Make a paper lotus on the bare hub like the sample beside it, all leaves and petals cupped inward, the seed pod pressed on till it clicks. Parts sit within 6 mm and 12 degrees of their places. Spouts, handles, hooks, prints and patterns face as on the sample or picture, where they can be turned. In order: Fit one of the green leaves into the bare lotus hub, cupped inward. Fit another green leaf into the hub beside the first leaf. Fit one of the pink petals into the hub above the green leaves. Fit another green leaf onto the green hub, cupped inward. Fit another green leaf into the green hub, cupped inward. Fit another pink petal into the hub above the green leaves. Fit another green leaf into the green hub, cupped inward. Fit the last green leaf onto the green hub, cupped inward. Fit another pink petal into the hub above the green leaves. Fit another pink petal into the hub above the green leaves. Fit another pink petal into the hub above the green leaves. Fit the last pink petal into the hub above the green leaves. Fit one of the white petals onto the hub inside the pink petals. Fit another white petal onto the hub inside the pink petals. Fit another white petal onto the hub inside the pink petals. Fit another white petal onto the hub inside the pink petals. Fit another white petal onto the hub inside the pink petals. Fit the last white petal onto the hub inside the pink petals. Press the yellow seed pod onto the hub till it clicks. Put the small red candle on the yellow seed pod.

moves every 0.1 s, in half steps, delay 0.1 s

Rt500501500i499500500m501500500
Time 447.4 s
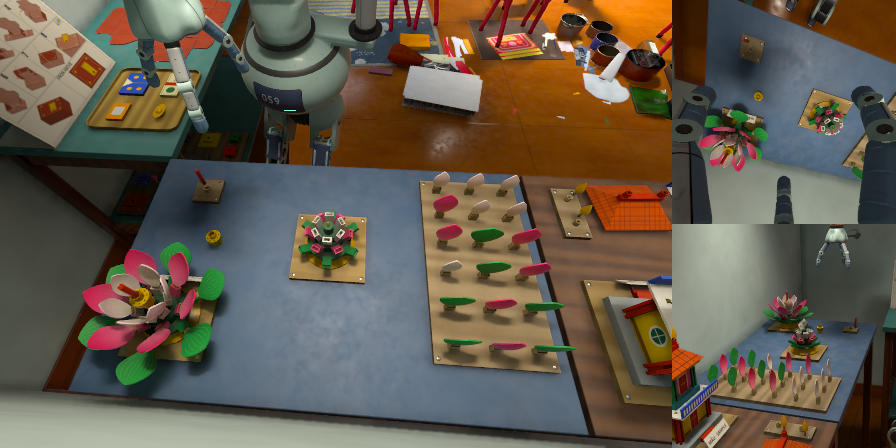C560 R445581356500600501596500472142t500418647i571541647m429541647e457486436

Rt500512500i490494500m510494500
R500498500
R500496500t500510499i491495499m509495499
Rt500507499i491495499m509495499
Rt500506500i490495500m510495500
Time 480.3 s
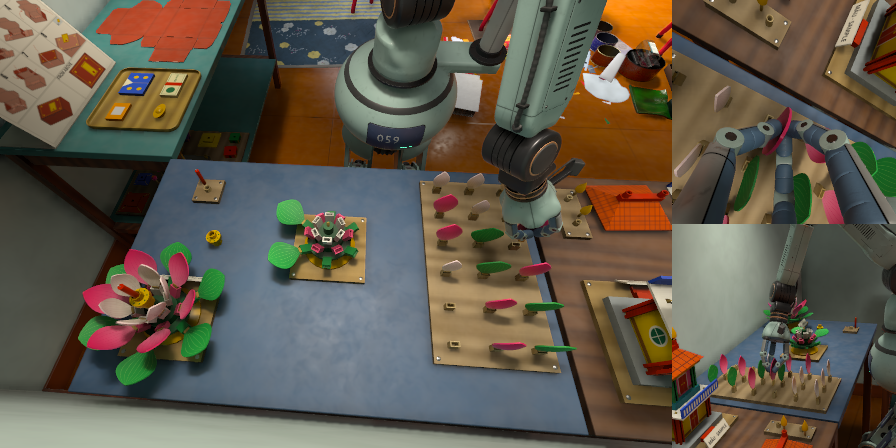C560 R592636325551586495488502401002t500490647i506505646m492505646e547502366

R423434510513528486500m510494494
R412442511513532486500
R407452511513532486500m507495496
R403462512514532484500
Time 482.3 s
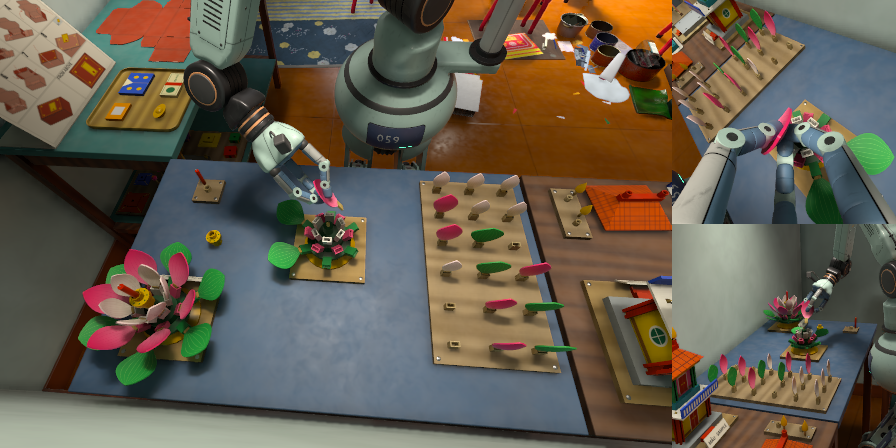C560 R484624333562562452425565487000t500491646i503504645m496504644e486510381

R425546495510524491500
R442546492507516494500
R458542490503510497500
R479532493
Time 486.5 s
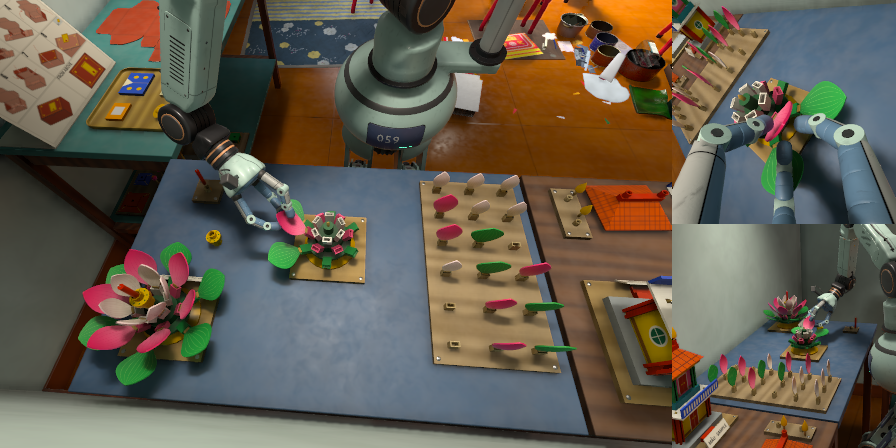C560 R469637334564558451431572495025t500479647i518511646m483510646e471526380

R496460524501498503500
R520462520504494506500
R541464512506488511500
R557468506507480518500
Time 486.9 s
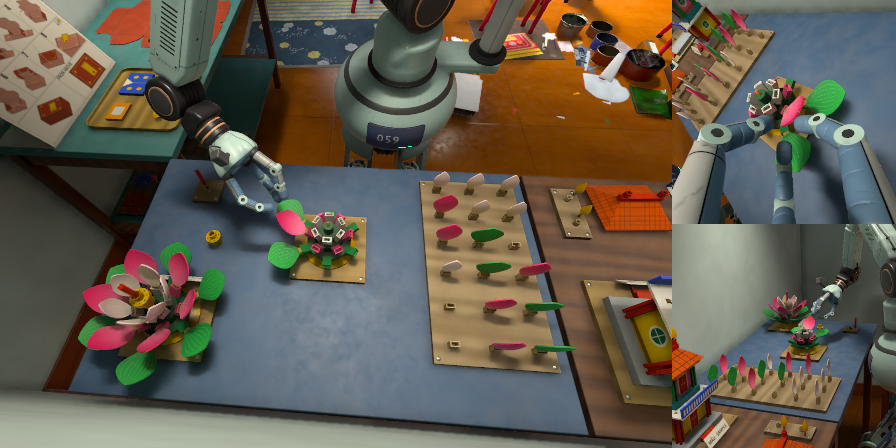C560 R471628340564563455428569494025t500479647i518511646m483510646e478516383

R563472502509476524500
R564476498511476525500
R563480495513474525500
R565484492512474527500
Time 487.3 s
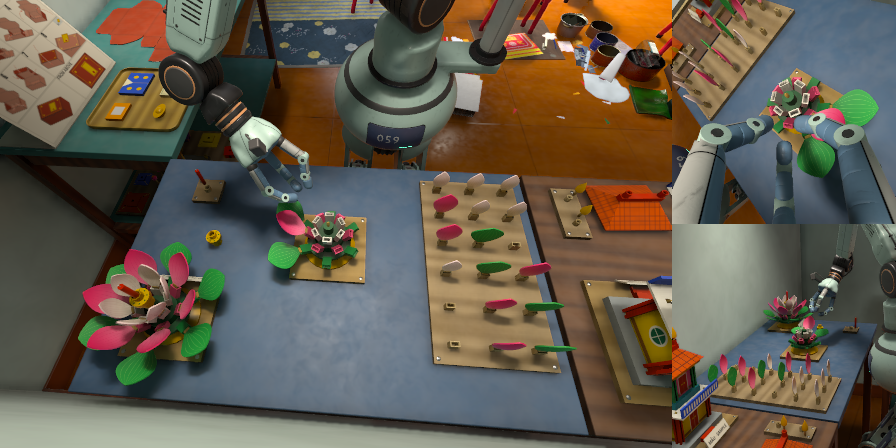C560 R483624340559575469419557486025t500479647i518511646m483510646e494504382

R566486490510474526500
R568488491510474526500
R566490490510476526500
R564492489511476525500
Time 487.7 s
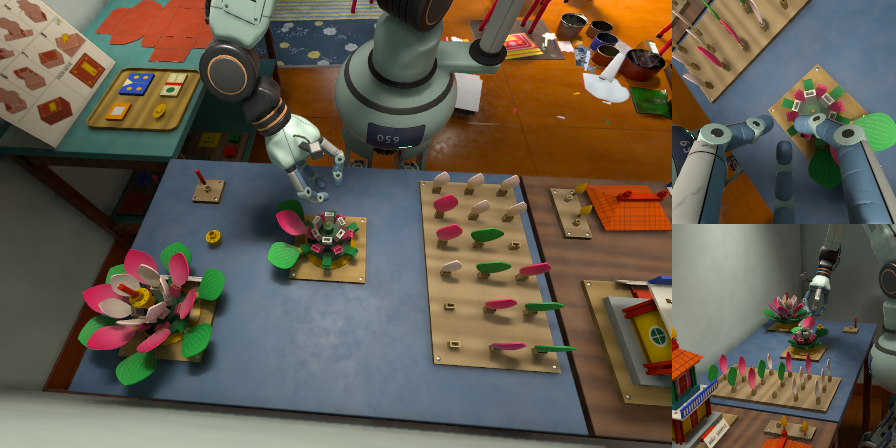C560 R497621339546588486413542474025t500479647i518511646m483510646e510496382

R567492488511474525500
R567494488510474526500
R568498489510474526500
R567500488511476525500
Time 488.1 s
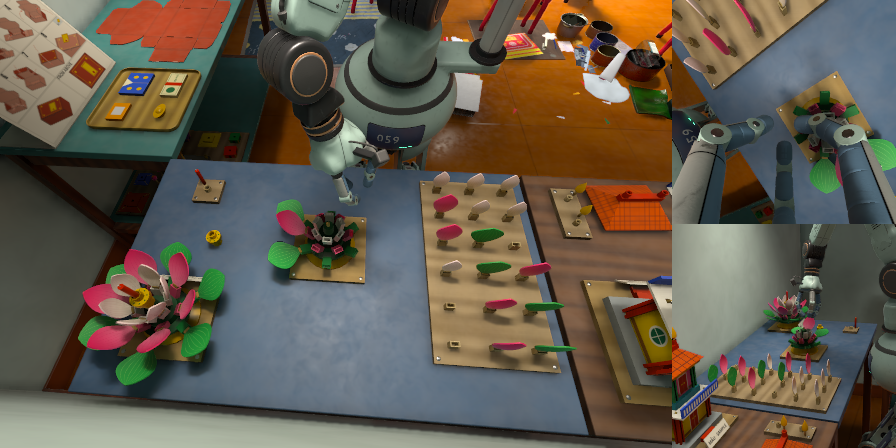C560 R511620337529596501413527460025t500479647i518511646m483510646e523492383

R567500486511476525500
R567500486510474526500
R567502486510474526500
R567504486510476526500
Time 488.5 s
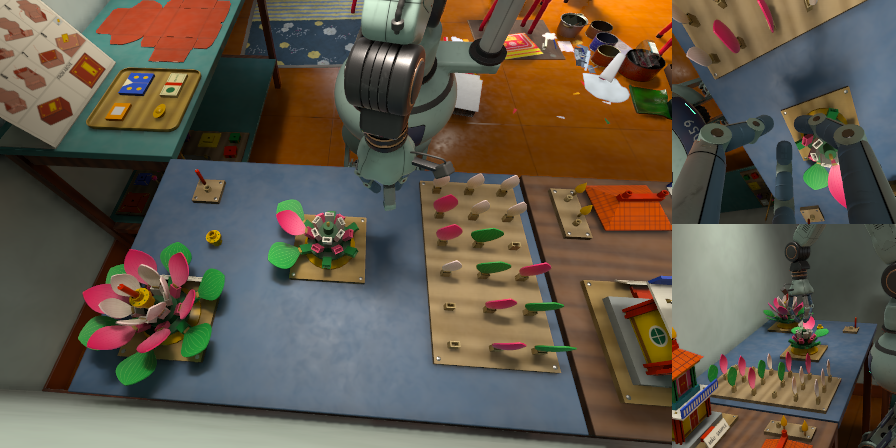C560 R525620334508599512418514444025t500479647i518511646m483510646e533492381

R567506488511476525500
R568508489511474525500
R569510487510474526500
R569512487512476527500
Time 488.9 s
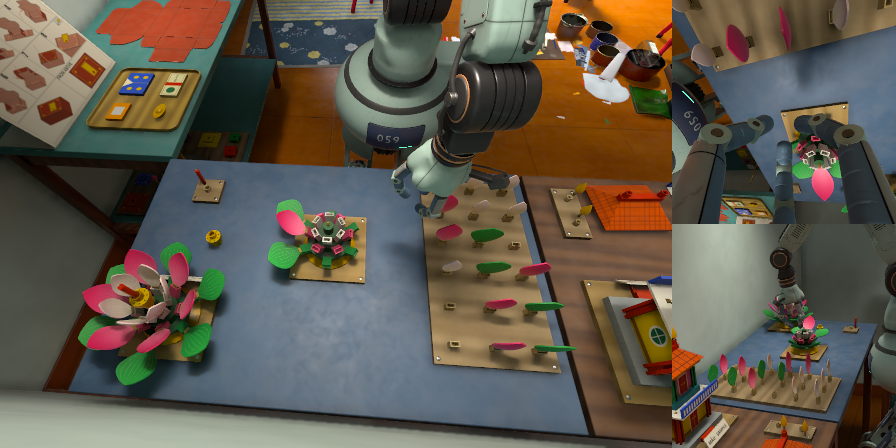C560 R540622332483596520430502429025t500479647i518511646m483510646e542496375

R567512488513476525500
R564514489511476525500
R566516490510474526500
R566518490510474526500
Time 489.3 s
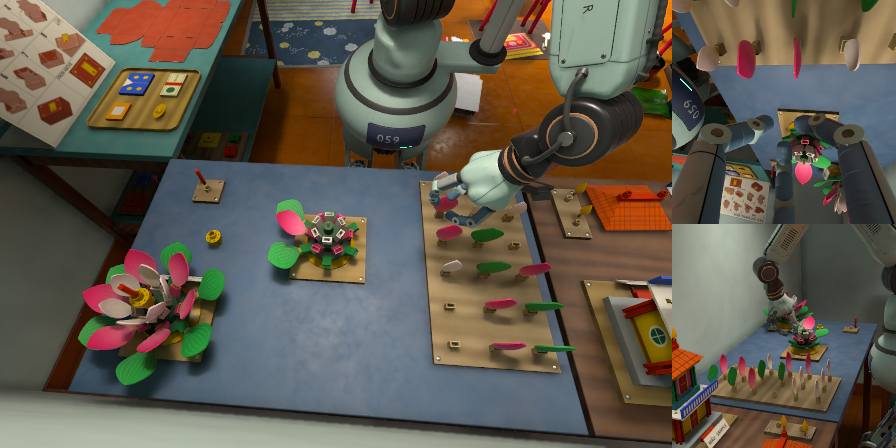C560 R552624329463590523442497418025t500479647i518511646m483510646e555503367

R568520489511474525500
R566522490511476525500
R563524491510476526500
R562524493510476526500
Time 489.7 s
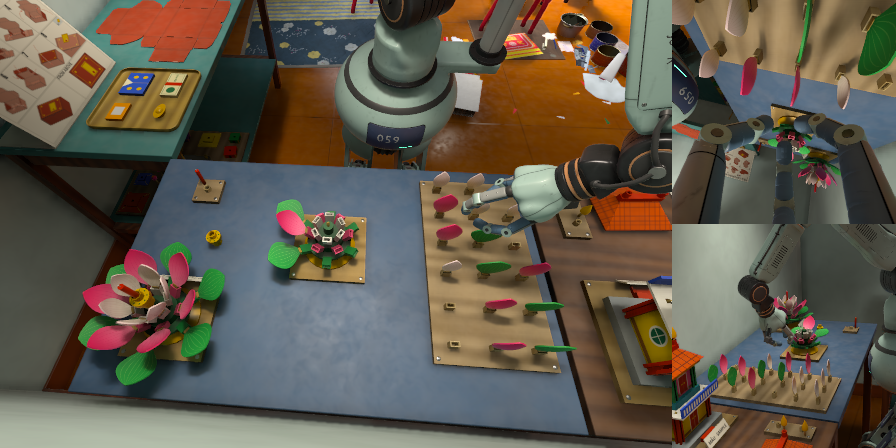C560 R566628327442579521460495409025t500479647i518511646m483510646e571515360

R562528493511474525500
R560530494511474525500
R559536496510474526500
R559540496511476525500
